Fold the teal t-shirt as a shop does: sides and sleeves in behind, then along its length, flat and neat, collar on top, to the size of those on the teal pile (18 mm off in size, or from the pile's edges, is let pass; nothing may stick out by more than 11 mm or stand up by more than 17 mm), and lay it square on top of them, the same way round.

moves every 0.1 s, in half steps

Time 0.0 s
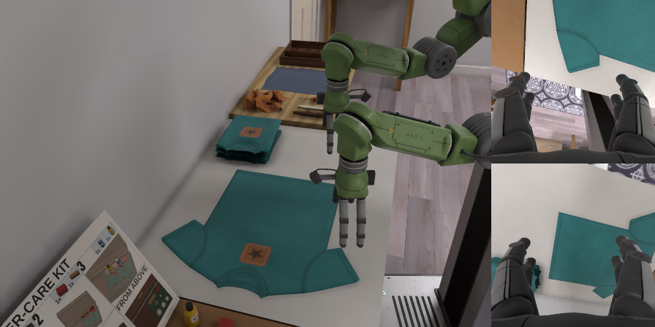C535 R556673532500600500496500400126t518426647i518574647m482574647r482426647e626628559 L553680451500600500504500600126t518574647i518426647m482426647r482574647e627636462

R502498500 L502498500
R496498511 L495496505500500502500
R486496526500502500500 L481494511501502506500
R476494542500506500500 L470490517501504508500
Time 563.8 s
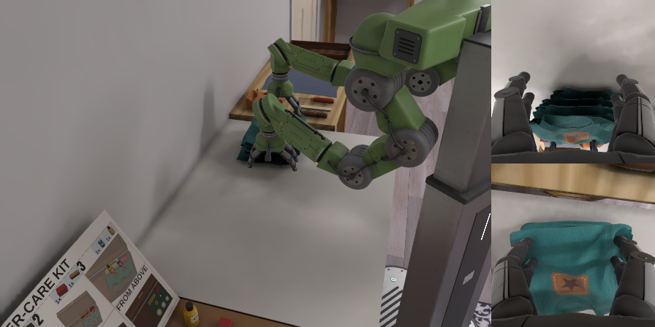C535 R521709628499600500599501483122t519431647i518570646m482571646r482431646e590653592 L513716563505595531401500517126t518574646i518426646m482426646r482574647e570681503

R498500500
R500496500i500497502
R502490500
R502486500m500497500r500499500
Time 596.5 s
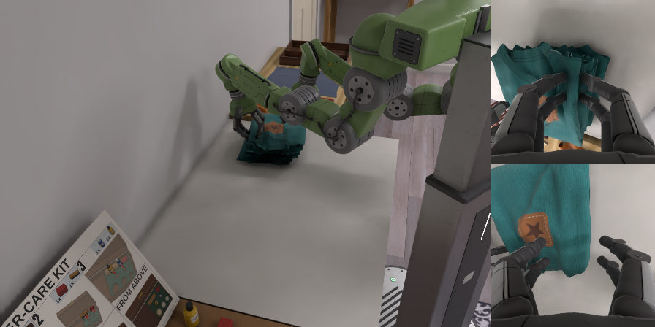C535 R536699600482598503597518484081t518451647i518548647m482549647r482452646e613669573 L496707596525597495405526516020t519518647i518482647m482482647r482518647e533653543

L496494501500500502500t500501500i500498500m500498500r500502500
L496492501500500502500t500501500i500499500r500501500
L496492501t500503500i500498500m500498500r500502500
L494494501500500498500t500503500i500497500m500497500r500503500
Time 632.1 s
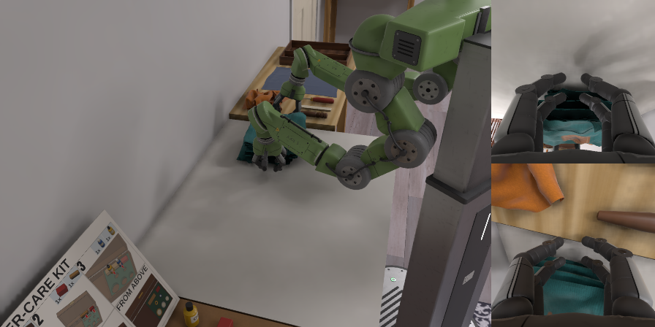C535 R526718647470595505594531484026t518479647i518521646m482521647r482479647e605669597 L511721567508593537402501518022t518519647i518481647m482481647r482519647e569681504

hold
L502498502
R502498498 L502500502
R501498496 L503500504
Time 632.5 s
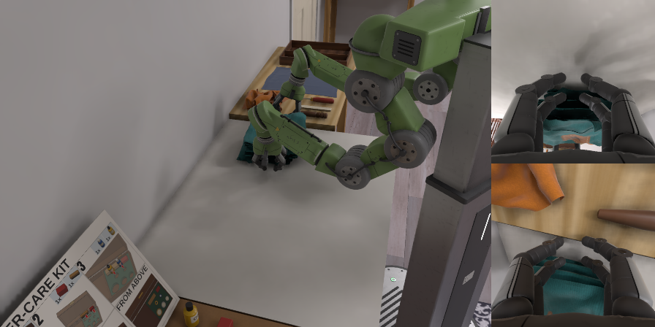C535 R526718647470595505594531484026t518479647i518521646m482521647r482479647e605669596 L511721568508593537402501518022t518519647i518481647m482481647r482519647e569681504

hold
R503500495
L502498500
L504498501
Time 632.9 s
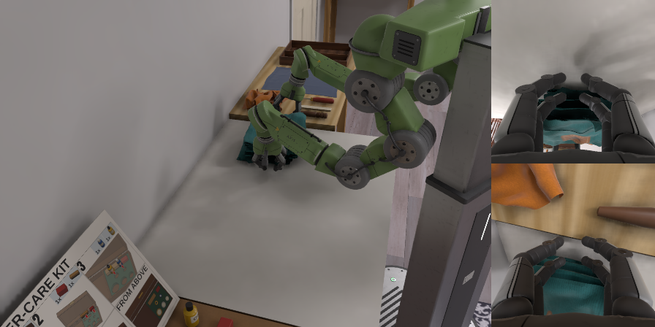C535 R526718646470595505594531484026t518479647i518521646m482521647r482479647e606669596 L511721568508593537402501518022t518519647i518481647m482481647r482519647e569681504

R502498498
R501498496 L502498502
R501498496
L502498502
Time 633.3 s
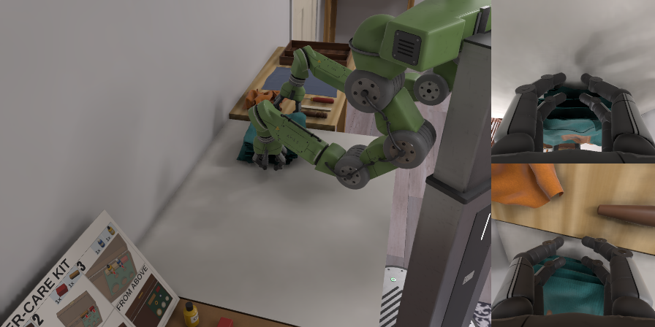C535 R526718646470595505594531484026t518479647i518521646m482521647r482479647e606669596 L511721569508593537402501518022t518519647i518481647m482481647r482519647e569681504

R502498498
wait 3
R502498498
L502498502
R501500496 L503498504
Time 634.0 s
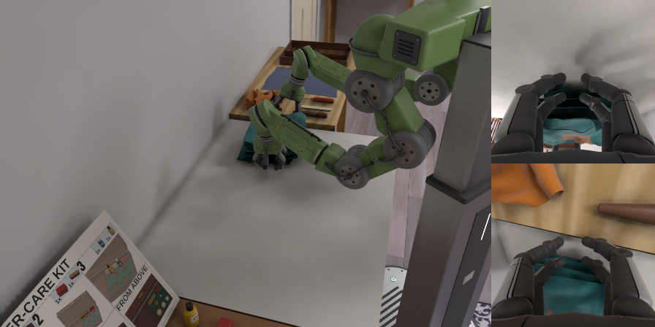C535 R526718645470595505594531484026t518479647i518521646m482521647r482479647e605669595 L511721569508593537402501518022t518519647i518481647m482481647r482519647e569681504

R501500496
R501498496 L502500502
L502500502
R501498496 L503498504
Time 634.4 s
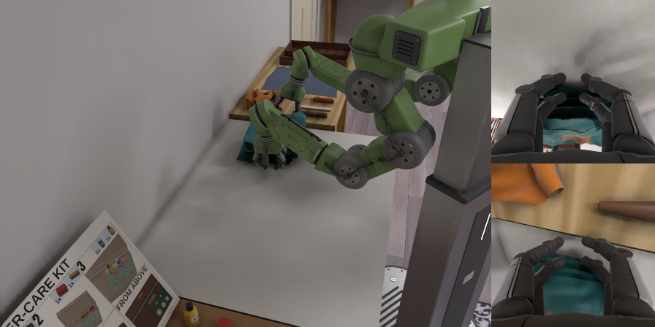C535 R526718645470595505594531484026t518479647i518521646m482521647r482479647e606670595 L511721570507593537402501518022t518519647i518481647m482481647r482519647e568681504

hold
L503498504
R501498496
hold
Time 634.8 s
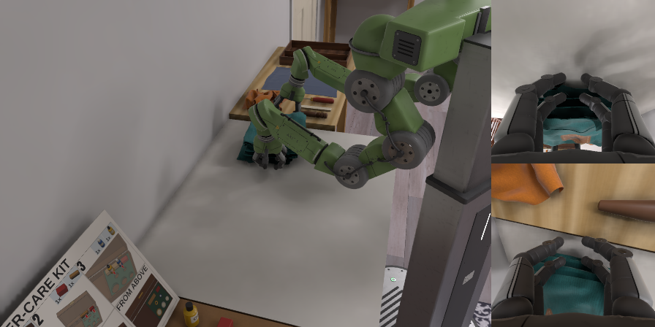C535 R526718644470595505594531484026t518479647i518521646m482521647r482479647e606670595 L511721570507593537402501517022t518519647i518481647m482481647r482519647e568681505

hold
hold
hold
L505498503500500498500
R501500496
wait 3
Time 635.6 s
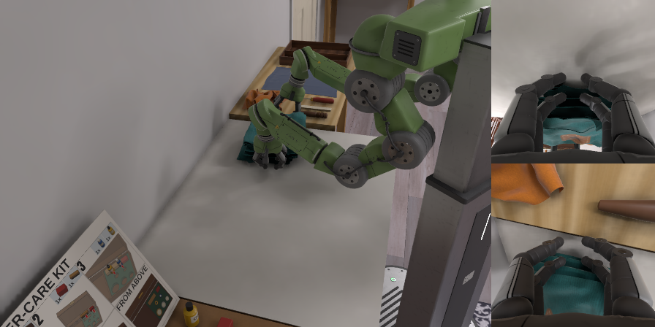C535 R526718644470595505594531484026t518479647i518521646m482521647r482479647e606670595 L511721570508593536401502517022t518519647i518481647m482481647r482519647e568681505

R499500496m500499499 L499498504
R495500497500502500500 L497498505
R494500499 L495498505
R494498499r500499500 L493498505500504502500
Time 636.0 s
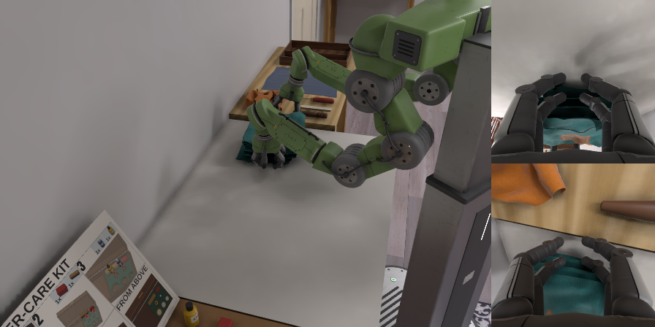C535 R525718645470595506594531484026t518479647i518521646m482522646r482479647e605669595 L510721571508593536401502517022t518519647i518481647m482481647r482519647e567681505

R493498497498502502500 L491498505
R491500497m500498500 L489498506
R490498500500502500500 L487498506502502500500
R490498500500502500500 L487498508
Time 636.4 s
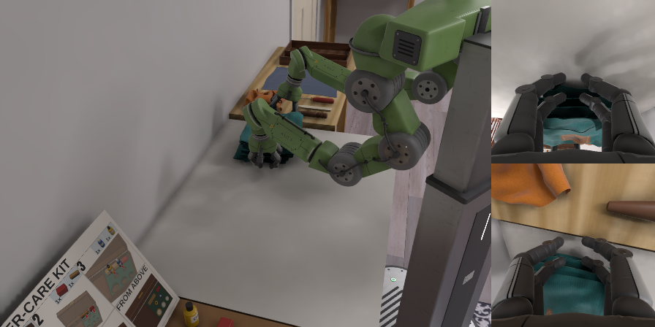C535 R523718646470595506593531483026t518479647i518521646m482522647r482479647e604668596 L507721572508593536402502519022t518519647i518481647m482481647r482519647e565681507

R488500498 L485498508500504500500
R488498500498504500500 L485498508
R488500500 L483498509r500501500
R486498498 L483498509502502500500
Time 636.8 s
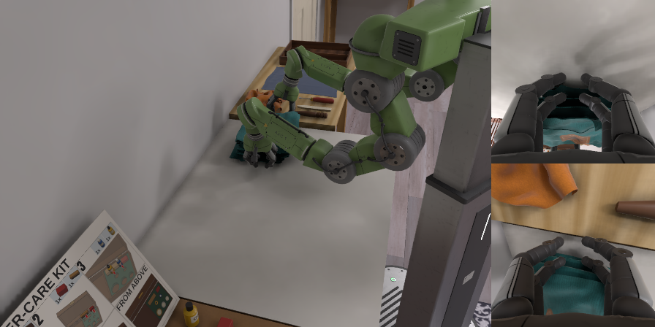C535 R520718646470595506593531481026t518479647i518521646m482522647r482479647e601666597 L503721573509593536402502520022t518519647i518481647m482481647r482519646e561680509

R486498498500504502500m500497500 L481498509502504500500
R486500500 L481496511
R486500500 L481496511500504502500
R486498500498504500500 L481498509
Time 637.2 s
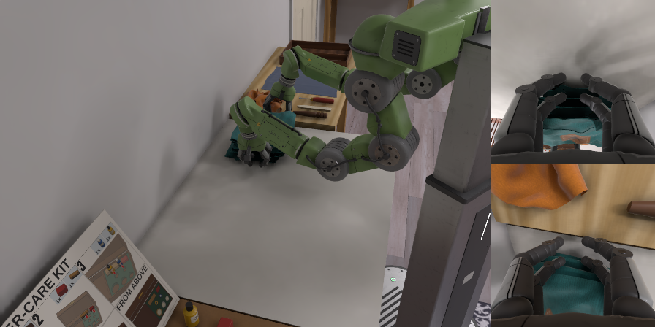C535 R517718648470595507593531479026t518479647i518521646m482521647r482479647e599663598 L498721574510593536403502522022t518519647i518481647m482481647r482520646e557680512

R486498500 L481498509502504500500
R486500500500502500500 L481496511502504500500
R486498498500504500500 L483496509
R486498498 L483498509500504502500
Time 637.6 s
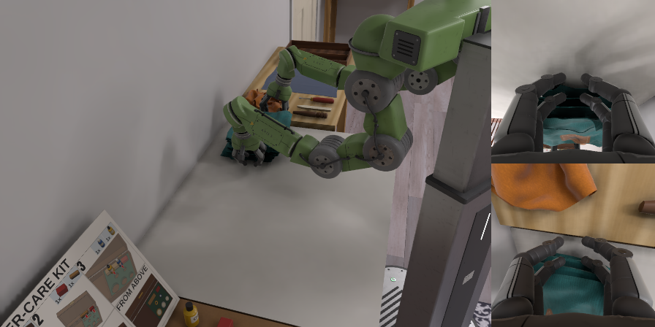C535 R513718649470595508592531477026t518479647i518521646m482521647r482479647e596659599 L494721576511593536403502524022t518519647i518481647m482481647r482520646e552679514

R488498498m500498499 L483496509r500499501
R488500500500502502500 L483496511
R488500500498504502500 L483498511502504500500
R488498500 L485498508
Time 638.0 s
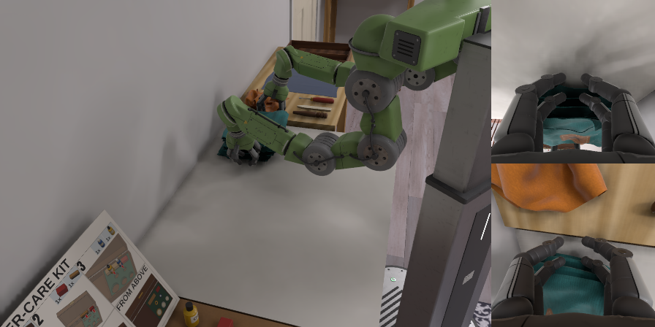C535 R510718650470595508592531476026t518479647i518521646m482521646r482479647e593656600 L489721577511593536403502526022t518519647i518481647m482481647r482519647e548678516

R488498498500504500500 L487496508
R490498498r500500499 L487498508500502502500
R491498497 L487498508500504502500
R493498497498502500500 L491496507
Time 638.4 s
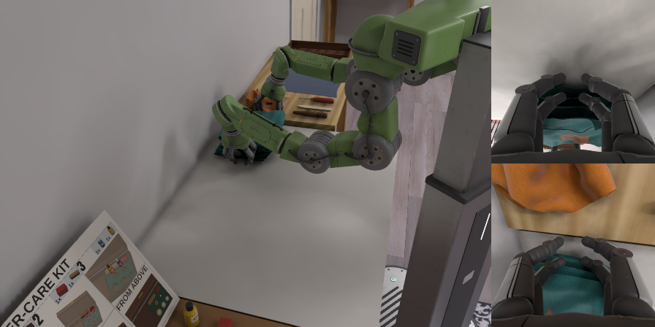C535 R508718650471595509592531475026t518479647i518521646m482521646r482479646e591651601 L486721578511593535404501527022t518519647i518481647m482481647r482518647e545677518

R493498497r500500501 L491496507r500501500
R493498497498502502500 L493498507502502500500
R495498497 L495498507
R497498494 L497496505
